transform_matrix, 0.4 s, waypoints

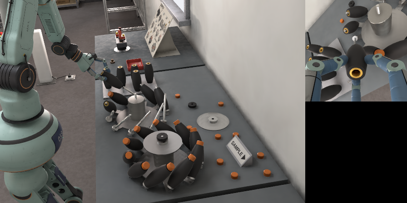R 303 295 194, 70 5 -72, -64 -40 -65, 36, tips 0 -26 146, 23 13 146, -23 13 146. Base. Camera 466 -1203 895, 3 86 -51, 99 -8 -7
matrix: 0.319 -0.644 0.696 0.303 -0.915 -0.401 0.049 0.295 0.248 -0.652 -0.717 0.194; gripper: 0.036; thumb: 0.000 -0.026 0.146; index: 0.023 0.013 0.146; middle: -0.023 0.013 0.146
base: 0.000 0.000 0.000

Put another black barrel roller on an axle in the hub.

matrix: 0.312 -0.626 0.715 0.358 -0.915 -0.400 0.049 0.303 0.255 -0.670 -0.697 0.140; gripper: 0.022; thumb: 0.000 -0.012 0.140; index: 0.005 0.003 0.137; middle: -0.005 0.003 0.137
